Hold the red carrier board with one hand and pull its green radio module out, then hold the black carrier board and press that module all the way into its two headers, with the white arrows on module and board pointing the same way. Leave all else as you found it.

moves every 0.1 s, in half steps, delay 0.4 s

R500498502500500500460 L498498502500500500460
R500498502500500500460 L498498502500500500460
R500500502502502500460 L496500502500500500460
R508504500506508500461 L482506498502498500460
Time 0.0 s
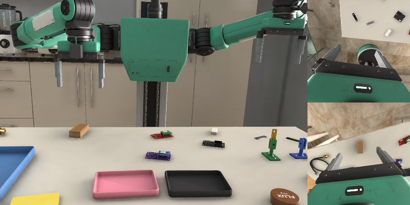C514 R447537446500600499600500501110e382503510 L598516459500600500400500499110e643474540

R518510498512514500500e528498482 L462516494502494500466
R530516494518522498500e540486474 L438528488504492500500e484500480
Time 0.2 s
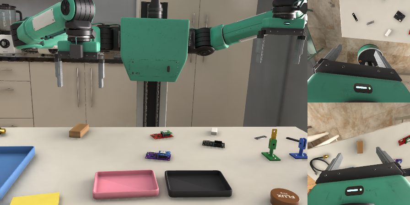C514 R448537446500600500600500501086e382503510 L597516459500600500400500499084e643474539

R540520492524532496500e554492468 L416540482508490500500e452498442
R550524490530538494500e562498466 L404544478510488500500e440502432
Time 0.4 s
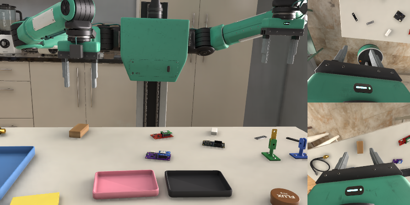C514 R448538446500600502600500499048e383503509 L596517459500600500400500498070e642474538

R552526488532540492500e566500466 L396548478510486500500e434508430
R554522488530540490500e562510470 L396546480508486502500e432510432
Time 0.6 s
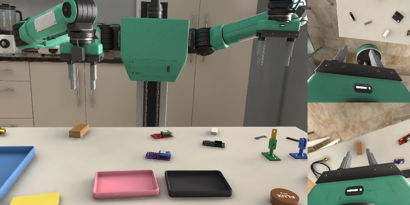C514 R451540445501600508600500491047e387501507 L590520457500600501400500495053e640474535

R556522490530540488500e560526474 L396548480508486502500e428514434
R558526488528540486500e556534478 L398548480508486502500e424518436
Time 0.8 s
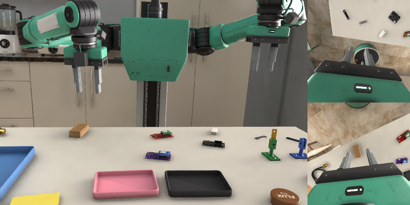C514 R457543444505598519597499477047e393501503 L580525455500600506400500491036e633474528

R558524486528540482500 L396548478508488502500e420526438
R558524484526540480500 L394546478508488502500e416528442
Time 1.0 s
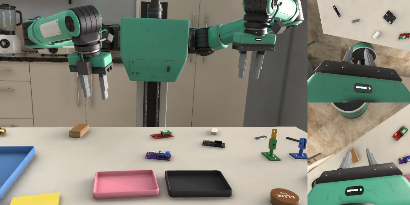C514 R463545442512595529593500462047e400502500 L568531452499600509401500485036e626474521

R560524484524542478500 L394548478508486504500e412530446
R562522484522542476500 L396548478508486504500e408534450
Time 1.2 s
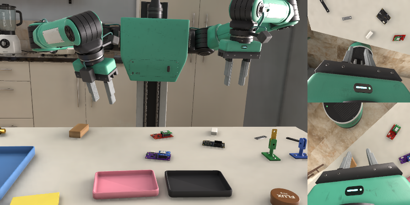C514 R469548440522590537586500449047e405505498 L557536450498599512402501480036e619476514

R560520482520540474500 L396548480506486502500e406542454
R558522482518538474500 L400546480506486502500e406540462
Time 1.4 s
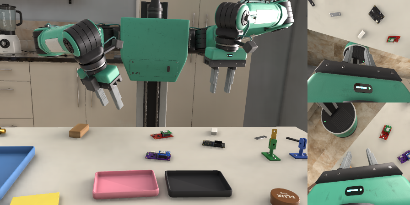C514 R475551438534584542577500437047e410509496 L546541447497599516403501476036e610479508

R556524482516536476500 L406546482506488504500
R552528488512530480500 L424546484504490504500
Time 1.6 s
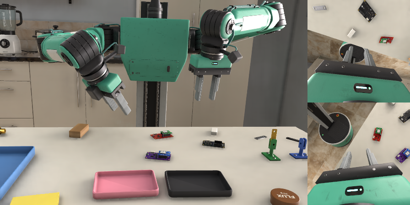C514 R482553436548577543566500425047e412514496 L535547444494598519404500470036e600482503

R546532496508522484500 L448544490504494502500
R536530504504512490500 L474536496502496502500
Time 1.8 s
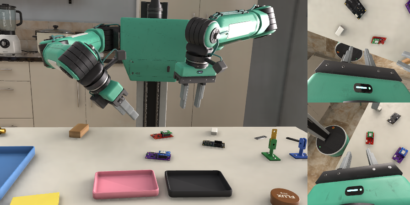C514 R488556434561568540555500417047e414519496 L524552442493597521406501465036e590486499

R526526508500506496500 L490526500
R516518508 L500516502
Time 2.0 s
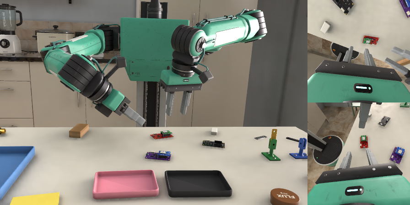C514 R494559432570561536545500411047e415524497 L515557440491597523408501462036e582490496

R506508506 L500506502
hold
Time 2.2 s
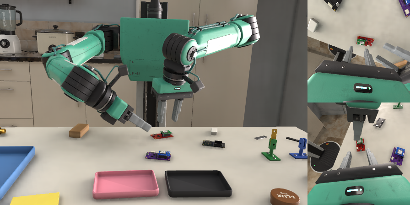C514 R498563432575557534541501409047e415527498 L511562439490596525408501460036e578494495

hold
hold
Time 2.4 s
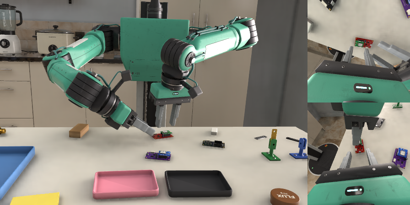C514 R500565433575557532540500408047e415529498 L511564439490596524408500460036e578495495

hold
hold
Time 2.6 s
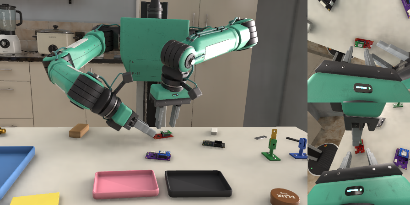C514 R500565433575557532540500408047e416529498 L511564439490597524408500460036e578495495

R502498504
R502496504 L502496504
R502496504
R500496504
hold
